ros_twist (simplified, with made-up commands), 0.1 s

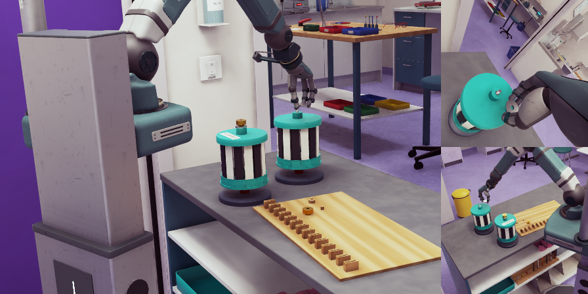R 682 -3 240, 0 0 -100, 100 -3 0, 26, tips 15 27 124, 21 67 125, 4 67 125. Base. Camera -900 -1119 628, 71 65 -25, 66 -75 -6

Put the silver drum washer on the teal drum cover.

twist: {linear: {x: 0.049, y: 0.072, z: -0.028}, angular: {x: 0.00, y: 0.00, z: 0.00}}
gripper: {position: 0.011}
thumb: {thumb_x: 0.000, thumb_y: 0.000, thumb_z: 0.000}
index: {index_x: 0.000, index_y: 0.000, index_z: 0.000}
middle: {middle_x: 0.000, middle_y: 0.000, middle_z: 0.000}
cmd_vel: {linear: {x: 0.000, y: 0.000}, angular: {z: 0.00}}
